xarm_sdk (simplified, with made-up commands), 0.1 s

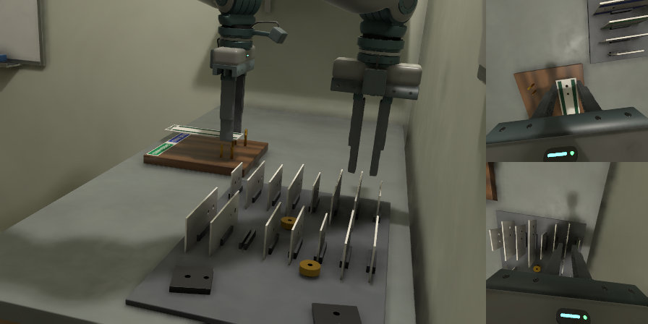R 762 -408 85, 0 0 -100, 81 -58 0, 22. L 626 -137 77, 0 0 -100, -57 -82 0, 50. Base. Camera 292 -1109 338, 33 89 -30, 94 -33 6
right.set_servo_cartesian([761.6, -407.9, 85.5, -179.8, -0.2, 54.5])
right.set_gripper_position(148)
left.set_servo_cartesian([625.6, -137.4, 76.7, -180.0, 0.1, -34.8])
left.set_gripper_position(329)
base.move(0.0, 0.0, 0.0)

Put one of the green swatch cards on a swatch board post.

right.set_servo_cartesian([761.3, -407.0, 82.1, -179.9, -0.2, 54.5])
left.set_servo_cartesian([626.7, -137.2, 75.2, -180.0, 0.1, -34.8])
left.set_gripper_position(290)
base.move(0.0, -0.1, 0.0)
